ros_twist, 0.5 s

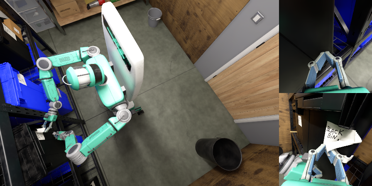R 641 84 1057, 63 77 -3, 78 -63 1, 2. L 672 108 880, 75 -43 -50, -50 -87 0, 0. Base. Camera 2 416 2130, -16 -25 -96, -89 46 4

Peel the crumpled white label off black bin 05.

right_twist: {linear: {x: -0.043, y: -0.003, z: 0.001}, angular: {x: 0.00, y: 0.00, z: 0.00}}
right_gripper: {position: 0.000}
left_twist: {linear: {x: 0.020, y: 0.002, z: -0.001}, angular: {x: 0.00, y: 0.00, z: 0.00}}
left_gripper: {position: 0.000}
cmd_vel: {linear: {x: -0.001, y: 0.001}, angular: {z: 0.001}}
